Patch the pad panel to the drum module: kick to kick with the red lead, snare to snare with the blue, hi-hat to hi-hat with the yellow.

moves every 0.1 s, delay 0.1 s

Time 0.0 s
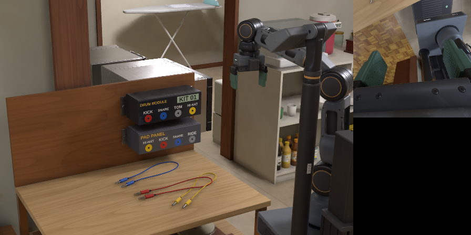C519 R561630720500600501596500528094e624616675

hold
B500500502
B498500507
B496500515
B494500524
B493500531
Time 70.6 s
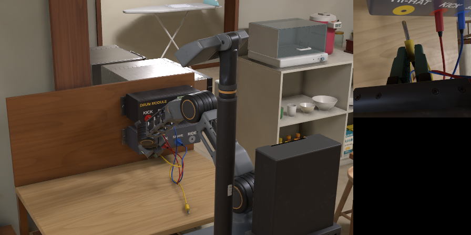C519 R479716779515567572571442539012e517638687

R497498500505495503500
R497499500505495503500
R498499500504496502500
hold
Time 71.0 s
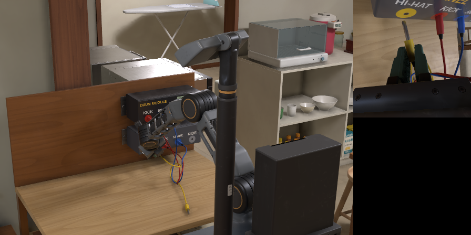C519 R478716779509564576571442540012e518637686

hold
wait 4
R501500501
hold
hold
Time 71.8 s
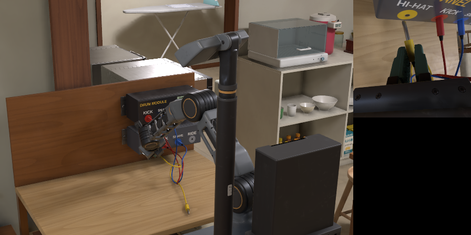C519 R477715779508562578571442540012e518637686

hold
R499500501499502500500
R498500504497503499500
R495500507
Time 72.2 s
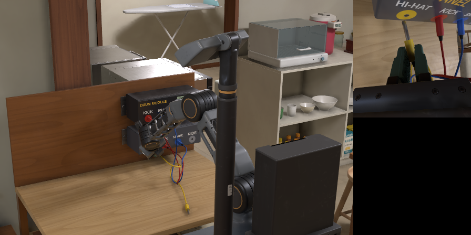C519 R477715779508563577571442539012e518637686

R494500510
R494500511
R492499513
R489498518
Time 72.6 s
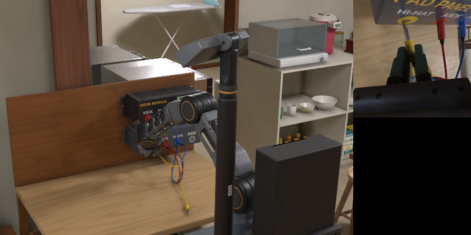C519 R476716781512566575571442540013e516640688

R488498520
R489497522
R489496523
R490496520
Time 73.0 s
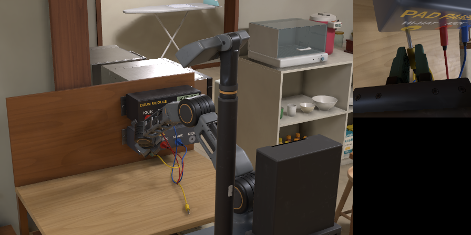C519 R474717784512567573571442541014e514643690

hold
hold
hold
R499495501
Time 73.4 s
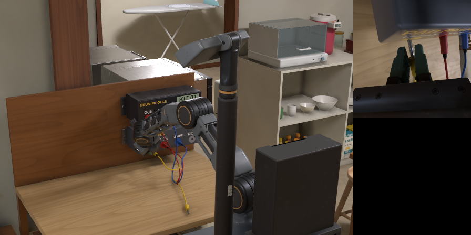C519 R473717787512566574571442540013e513645692

R503495492
R503500481499497502500
R497504472495494503500
R484509464489489505500
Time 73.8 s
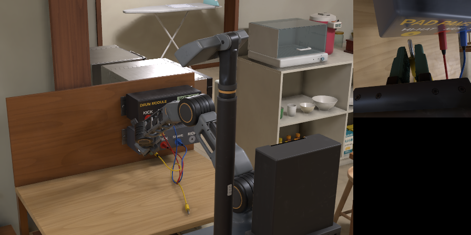C519 R473716784509565575571443541013e515641689

R474513459485484505500
R470515461484482505500
R470514465485482504500
R473513468486482503500
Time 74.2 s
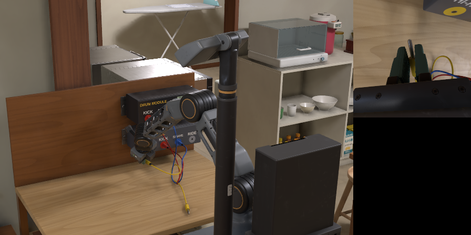C519 R464721768490578562564457564013e516637684

R476512471488483502500
R479512473489483502500
R480513474490482501500
R481514474490481501500
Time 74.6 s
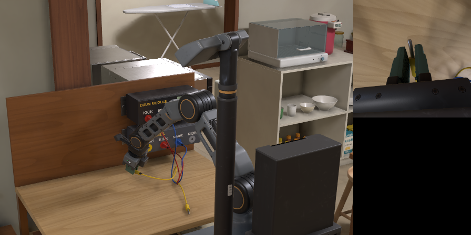C519 R454726756474587542546473584013e515637683

R481516472490479501500
R481518468490477501500
R481518467490476500500
R481519468490476499500
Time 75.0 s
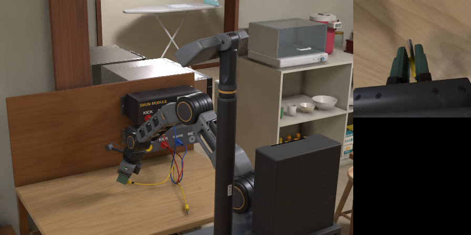C519 R446733744464591521520486597013e512639684

R483518471491478499500
R488514478493483500500
R493509486496490500510
R497505494498495499500
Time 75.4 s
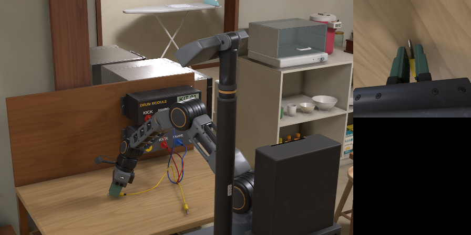C519 R439740732462593498489498599013e507645686

hold
hold
hold
hold
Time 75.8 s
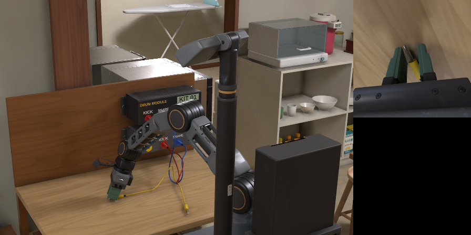C519 R438742730463593494485500599023e506646686

hold
hold
hold
R500496502500500500511
R501491505500500501500
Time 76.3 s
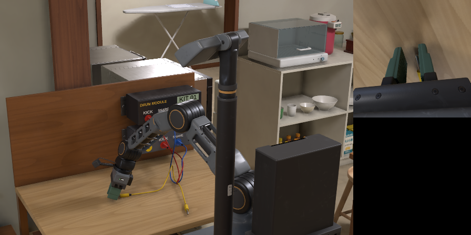C519 R438742730463593494485500599023e506646686

R507489507499498504500
R514490507499496508500
R521495507498495510500
R524500506497495511500
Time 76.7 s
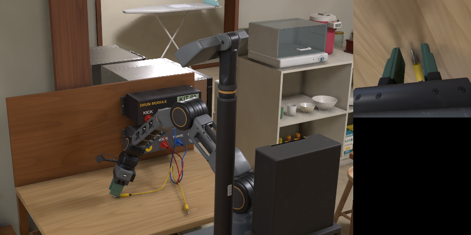C519 R441738733458591493482500598034e510644687

R520506505498495510500
R515509504499496508500
R508509502499498504500
R504507501
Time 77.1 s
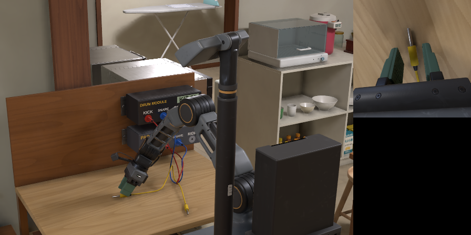C519 R449739735447584487475499597034e515643691

R501504500
hold
hold
R500500500500500500466
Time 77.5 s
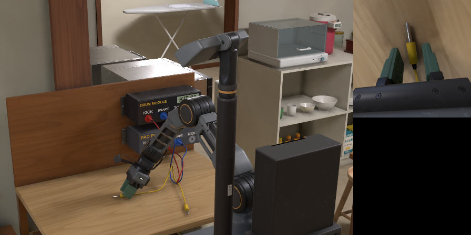C519 R450742735446583486475500597034e515644692

hold
hold
hold
hold
hold
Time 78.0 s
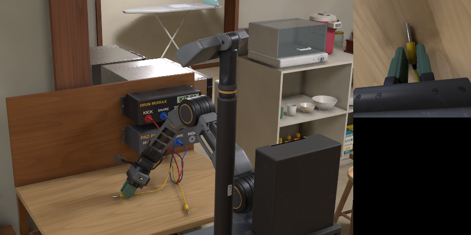C519 R450742735446583486475500597014e515644692

hold
hold
R502489507502504500500
R504478514504510499500
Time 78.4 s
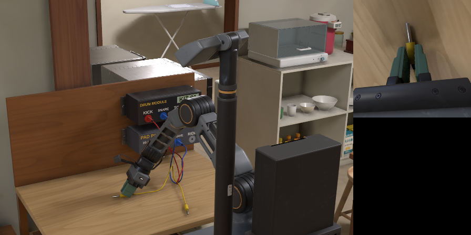C519 R450741735446583486475500597012e515644692

R508471524506519497500
R511472532508525495500
R512475533508526494500
R511480530507525494500
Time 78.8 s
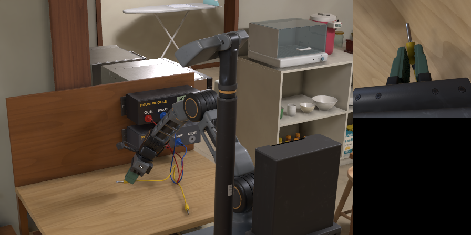C519 R454730746449586510504491600012e519637687

R510484526507522495500
R510487523506519496500
R510489520505518496500
R510490519506517496500
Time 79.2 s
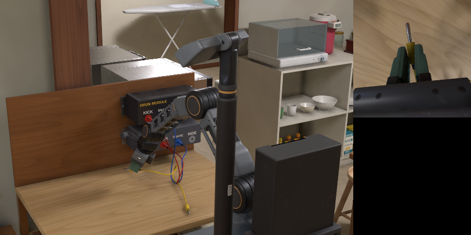C519 R458723757462587531532481593012e521635685

R511491517507517496500
R512493516507516496500
R513494517507516496500
R514495517508516496500
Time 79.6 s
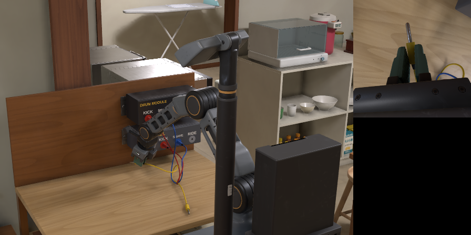C519 R463720764476585547552470580012e521634684

R516495518510516496500
R517495519511516495500
R520495520512517494500
R521495520513516493500
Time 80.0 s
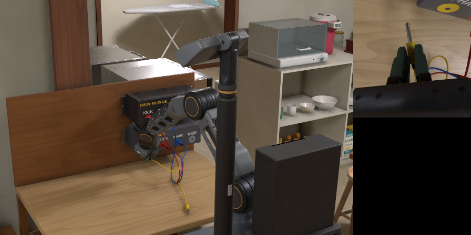C519 R470718772494578562566456561012e519635684

R519496519512514493500
R515496517509512494500
R509498510505507497500
hold
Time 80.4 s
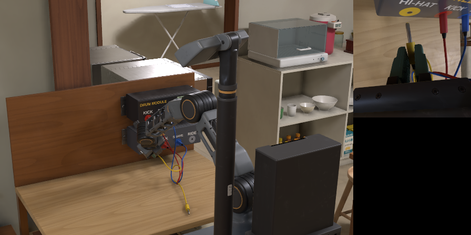C519 R477716779514568572571443541012e517638687

R501500500
hold
R500500501500500499500
R498500503
R495501506500501499500
